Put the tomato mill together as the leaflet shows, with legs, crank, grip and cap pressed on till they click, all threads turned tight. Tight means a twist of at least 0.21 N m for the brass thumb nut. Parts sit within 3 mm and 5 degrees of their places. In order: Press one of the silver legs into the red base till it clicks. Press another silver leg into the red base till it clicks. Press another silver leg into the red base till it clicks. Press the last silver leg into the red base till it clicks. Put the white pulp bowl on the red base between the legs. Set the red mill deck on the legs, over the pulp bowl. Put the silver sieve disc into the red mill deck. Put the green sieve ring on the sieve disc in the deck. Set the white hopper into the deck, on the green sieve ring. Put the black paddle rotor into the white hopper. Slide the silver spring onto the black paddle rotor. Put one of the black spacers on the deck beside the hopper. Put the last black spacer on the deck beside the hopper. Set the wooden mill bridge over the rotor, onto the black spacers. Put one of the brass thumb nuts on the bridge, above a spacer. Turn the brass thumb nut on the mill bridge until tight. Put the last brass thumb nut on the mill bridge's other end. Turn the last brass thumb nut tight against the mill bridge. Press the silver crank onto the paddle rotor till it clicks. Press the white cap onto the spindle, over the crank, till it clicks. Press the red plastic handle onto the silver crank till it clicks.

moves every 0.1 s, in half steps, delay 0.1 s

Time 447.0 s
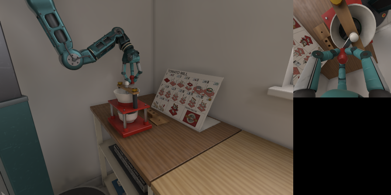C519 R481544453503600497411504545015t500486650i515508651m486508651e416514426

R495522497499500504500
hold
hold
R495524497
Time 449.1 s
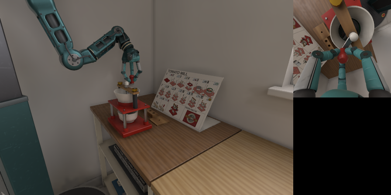C519 R481543453503600498411503545015t500486650i515509651m486508651e416514426

hold
R500498500
R500496500
hold
hold
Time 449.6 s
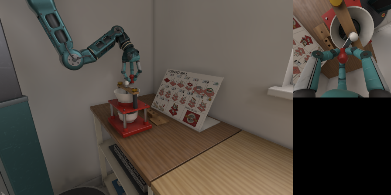C519 R481543453503600498411503545015t500486650i515509651m486508651e416514426

hold
R500496502
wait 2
R500498500t500529480i462478465m536480468
R500502500t500524485i467480473m531483476
R502502500t500518490i473484481m524486484
R506500497t500513494i479488487m518490490
R511500494t500511495i482489490m515492492
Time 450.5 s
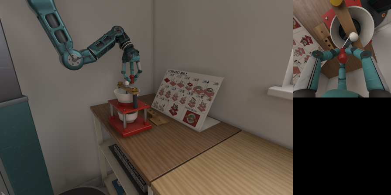C519 R481543453503600498411503545016t500485651i515509652m486508651e416514426

R515500492t500509496i484491491m513493493
R516500488t500508496i486491492m511494494
R520498481t500507497i487492493m510495495
R523498475i488492493m510495495
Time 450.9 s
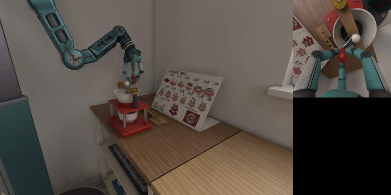C519 R484543451502600498411503545018t500485651i516509652m485509652e418513426

R522500471t500506498i488493494m509495496
R519500465t500506497i489493494m509495496
R515500464i490494495
R507500463t500504498m510495495
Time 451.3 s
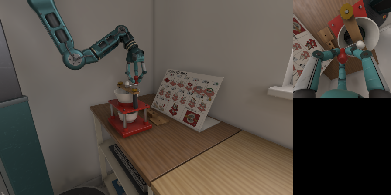C519 R488543446503600498411503545018t500486651i515509652m483510652e419513425

R500500460t500502499
R494500458
R490502459m510495495
R485502462i489494495
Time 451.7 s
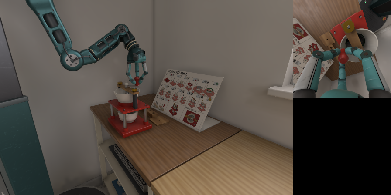C519 R489543438503600498411504546018t500487650i516509652m483510652e417514421

R477502467t500501500i489495495
R476500473t500502499i490495495m510495495
R477500479i492497496m510495496
R478500485t500504498i493497497m510495496
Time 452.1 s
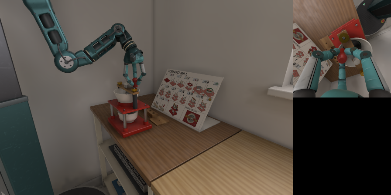C519 R486543432503600498411504545018t500484652i514508651m482510652e414515418

R480502489t500505498i494498497
R482502490i494498497m511494495
R485502494i494498497
Ri494499498
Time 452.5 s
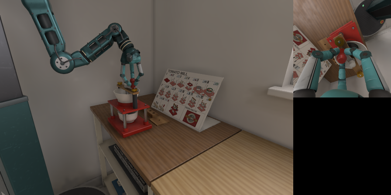C519 R483543429503600498411504546019t500483652i513508651m481511653e410516417

R494502501i495499498
Ri495500498
Ri495500498m511493494
Rt499510496i491497496m517489491
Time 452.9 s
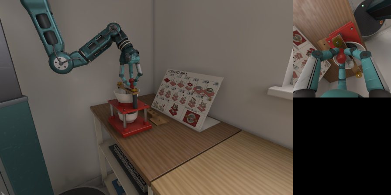C519 R482543429503600498411504545019t500483652i513507651m481511653e410516417

Rt499520489i478490486m529482480
Rt499531479i466482471m541475464
R498502502500500500500t499534476i464481468m543474459
Rt499533476i466482469m543474459
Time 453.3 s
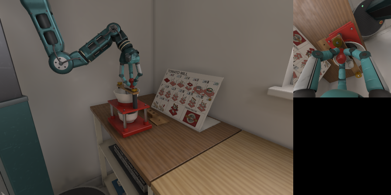C519 R482543429503600498411504545016t500484651i510506650m482510652e410516417

R498500502t499533476i467483470m543473458
Rt499533477i467484471m543473459
Rt499533477i467484471m542473459
Rt499533477i467484471m542473459
Rt499533476i467484471m542472458
Rt499533477i468484472m542472458
R498500500t498533477i468484473m542472459
R496500501500508500500t498533477i468485473m542472459
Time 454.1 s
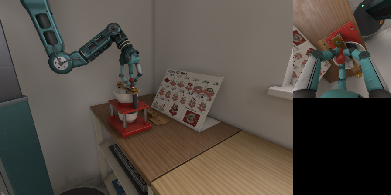C519 R482543429503600498411504545015t500485651i510506650m482510652e410516417

R494500499500516500500t498533477i468485474m542472459
R496500499500512500500t498533477i468485474m541472459
Rt498533476i469485474m541472459
Rt498533476i469485474m541472459
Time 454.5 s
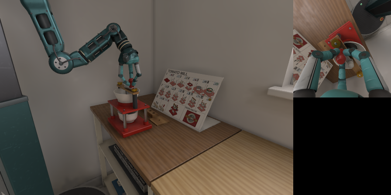C519 R481543428503600498415504552015t500485651i510506650m482510652e410516417

Rt498529481i474489482m537474467
Rt498524486i480493488m532476474
Rt498524485i480493488m533475471
R498502502t498526484i478492486m537473466
R497502505t498529481i474489482m540472461
R495502507t498532477i471487478m542471455
R495502507t498533476i470486476m543470453
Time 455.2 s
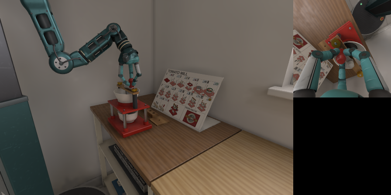C519 R481543428503600498415504552016t500484651i511506650m482510652e410516417

R495500507t498533476i470487477m541471459
Rt498533477i470487478m540471459
Rt498533477i471487478m540471459
Rt498533477i471487479m540471459
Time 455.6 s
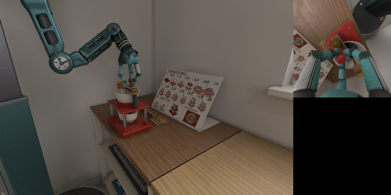C519 R481543429503600498415504552015t500485651i510506650m482510652e410516417

Rt498533477i471488479m540471459
Rt498531479i474489482m538471462
R496502503t498528482i478492487m535473467
R498502500t498526484i481494490m533473470
R498504498t497524486i484496492m531474473
R500504498t498518491i488497495m524479482
R500504498498500502500t499506497i496499498m509492495
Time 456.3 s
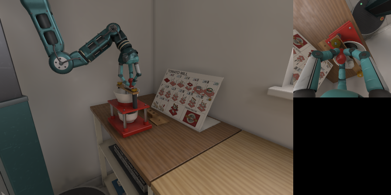C519 R481543429503600498415504552016t500484651i511506651m482510652e410516417

Rt500499500i500500499m500500501
Ri501500500m499500500
R498504500500500500500t500499500i501501500m499501500
Rt500499499i502501500m499501499
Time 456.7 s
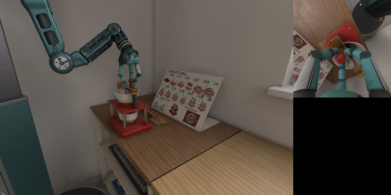C519 R481543428503600497415504552021t500481652i512507651m480512653e410516417

Rt500495499i507504500m496503499
R500500502t500487500i513507501m490506500
Rt500486501m492505501
Rt500493501i508505501m496502500
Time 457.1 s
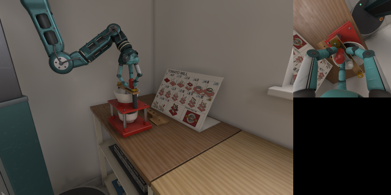C519 R481543429503600497415504552042t500470652i523513651m473516652e410516417

R500498498i504502501
R500488498i502501501
R500476500
R500454500
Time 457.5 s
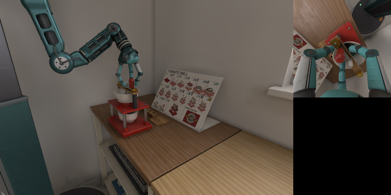C519 R481542428503600497415504552046t500469652i526515652m472516652e410516417

R500436500
R500428500
R500432502
R500446502
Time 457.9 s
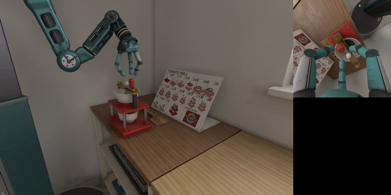C519 R481528428503600497415504552046t500469652i527515653m472516652e417515419

R500466500
R500484500
hold
hold
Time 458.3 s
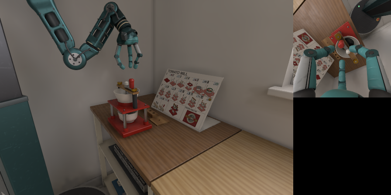C519 R481522428503600497415504552046t500469652i527515653m472516652e422513422

hold
hold
hold
hold
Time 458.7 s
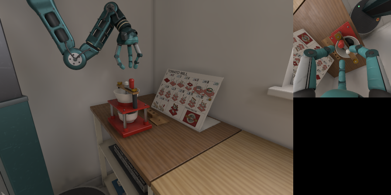C519 R481522428503600497415504552046t500469652i527515653m472516652e422513422

hold
hold
hold
hold
